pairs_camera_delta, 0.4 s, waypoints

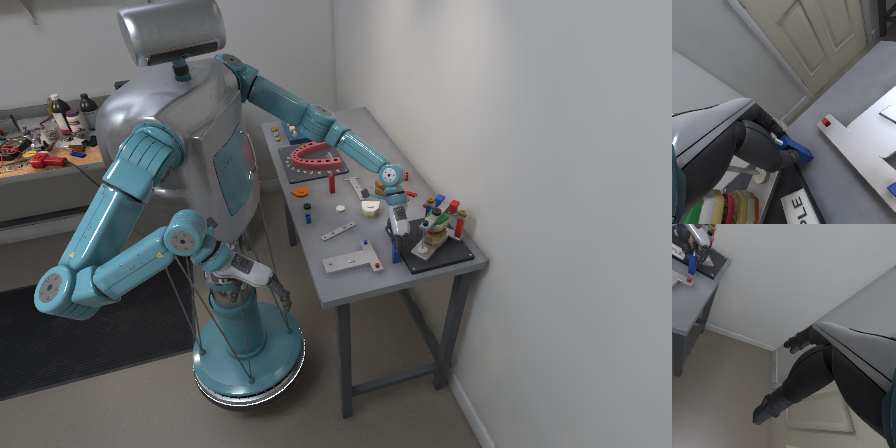R -161 162 896, 4 76 65, 99 8 -15, 96, tips 15 -12 123, 21 106 124, 4 106 125. L 185 71 1296, 4 76 65, -24 -62 74, 4, tips 16 -33 124, 16 -60 125, 6 -44 67. Base. Camera 963, -4 -76 -65

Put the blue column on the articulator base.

L: position x=-3 y=-16 z=-11 grip=-4 thumb thumb_x=+2 thumb_y=-8 thumb_z=-2 index index_x=+1 index_y=+7 index_z=-2 middle middle_x=+0 middle_y=-1 middle_z=-4
